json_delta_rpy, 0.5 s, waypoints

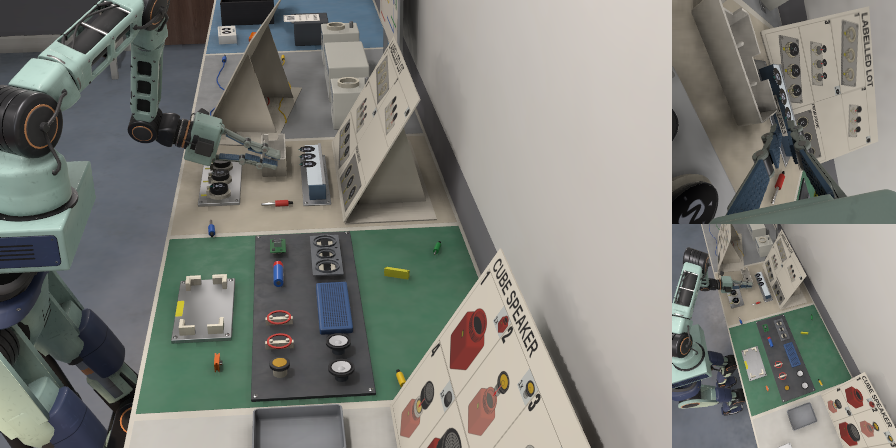R 425 458 53, 94 -1 -34, 34 0 94, 13. Base. Camera 466 -1456 894, 5 88 -47, 100 -6 -2

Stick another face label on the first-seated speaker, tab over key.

{"arm": {"position": {"x": 50.1, "y": -0.6, "z": -10.4}, "rotation": {"roll": 0.1, "pitch": 0.1, "yaw": 0.3}}, "base": {"forward": 0.0, "left": -0.3, "turn_left": 0.0}}
